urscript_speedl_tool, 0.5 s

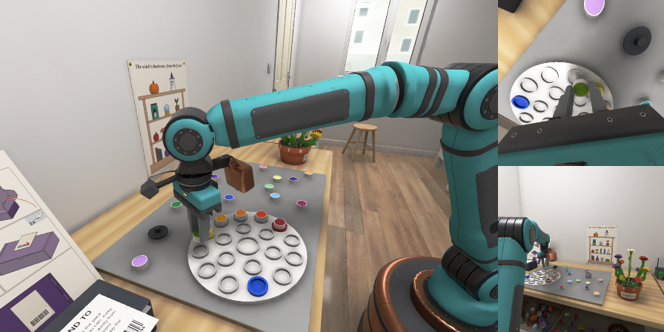R -102 348 404, 0 100 1, -68 0 73, 28. Camera 417, 1 42 91, 100 -2 0

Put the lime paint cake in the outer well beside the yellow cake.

speedl(in_tool([0.006, -0.014, 0.007, 0.00, 0.01, 0.00]), a=5)
rq_move(255)
